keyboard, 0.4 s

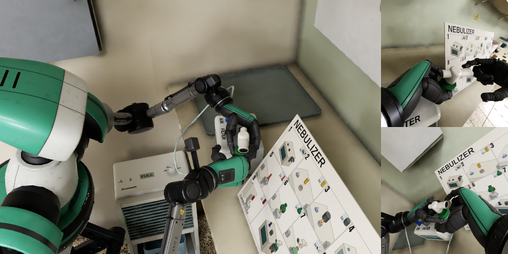R 66 673 719, 11 31 95, 99 2 -12, 45, tips 15 6 124, 15 89 125, 7 44 74, -10 40 66, -21 39 60. L 96 728 771, -8 60 -79, -100 -1 10, 24, tips 15 -19 124, 15 -72 125, 7 -44 65, -9 -41 58, -21 -41 53. Base. Camera 867, -4 64 77, 100 7 0

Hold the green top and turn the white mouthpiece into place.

R> a10 w4 e8 x2 index -1 -1 1 L> w1 x15 middle 0 -1 -1 ring 0 -1 -1 little 0 -1 -2
